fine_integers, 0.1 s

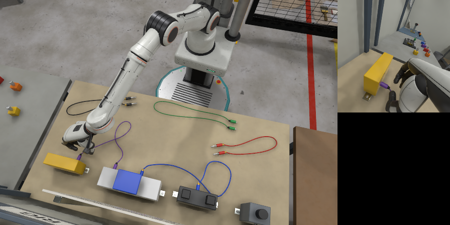R 825 -339 873, 28 2 -96, 11 -99 1, 13, tips 24 42 154, 24 92 157, 9 61 102, -14 57 87, -30 55 79. Base. Camera 934 148 1875, -40 -16 -90, -35 94 -1
82536,-33863,87344,-30988,-1672,-4379,1282,2431,4248,15399,2428,9242,15657,909,6079,10186,-1391,5731,8732,-3021,5519,7938,0,0,0

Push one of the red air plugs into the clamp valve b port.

79711,-34271,88550,-30960,-1655,-4310,1313,2435,4249,15402,2433,9149,15613,830,6169,10530,-1396,5602,9137,-2983,5545,8344,5,-17,0
